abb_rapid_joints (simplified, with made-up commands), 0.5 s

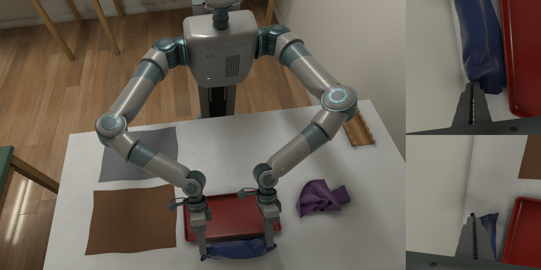R joints 96 31 -106 90 -130 58 -14, 843 -177 949, 71 0 -70, -70 0 -71, 4. L joints 101 16 -117 85 54 -56 -2, 844 63 941, 71 0 -71, -71 0 -71, 3. Torso joints 663. Base. Camera 956 -133 1934, -51 1 -86, 11 99 -6
T_ROB_R: MoveAbsJ [95.7,31.4,-105.8,90.3,-130.3,58.2,-14.1], v10, fine, tool0;
T_ROB_R: g_MoveTo 3.9;
T_ROB_L: MoveAbsJ [101.1,16.1,-116.6,84.5,53.6,-55.9,-2.0], v10, fine, tool0;
T_ROB_L: g_MoveTo 3.5;
Set_torso [663.4];
Set_base [0.0,0.0,0.0];

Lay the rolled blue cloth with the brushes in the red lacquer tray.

T_ROB_R: MoveAbsJ [95.9,33.2,-107.0,96.1,-132.9,60.1,-9.9], v50, fine, tool0;
T_ROB_R: g_MoveTo 2.5;
T_ROB_L: MoveAbsJ [101.6,17.3,-117.8,90.3,50.9,-58.0,3.1], v50, fine, tool0;
T_ROB_L: g_MoveTo 1.5;
Set_base [-0.1,0.0,0.0];
